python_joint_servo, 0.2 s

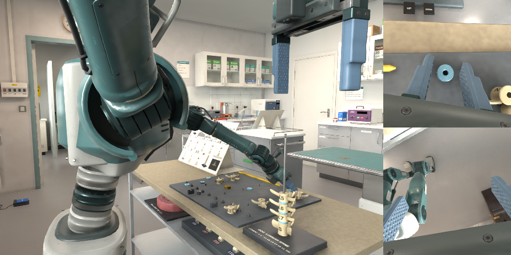R joints 29 121 2 118 -49 104 -155, 258 -384 1255, 0 0 -100, 0 -100 0, 110. L joints 79 24 -115 54 -127 28 65, 719 220 874, 70 -1 -71, -2 -100 0, 35. Torso joints 453. Base. Camera -1 -672 1233, 31 95 -10, 95 -31 -1
right.servo_j([0.498, 2.114, 0.041, 2.054, -0.854, 1.812, -2.698])
right.gripper.move(0.110)
left.servo_j([1.383, 0.414, -1.999, 0.942, -2.224, 0.490, 1.127])
left.gripper.move(0.035)
torso.move(0.453)
base.move(0.000, 0.000, 0.000)

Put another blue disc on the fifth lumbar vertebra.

right.servo_j([0.496, 2.114, 0.043, 2.054, -0.854, 1.811, -2.698])
left.servo_j([1.377, 0.412, -1.998, 0.939, -2.229, 0.488, 1.131])
left.gripper.move(0.032)
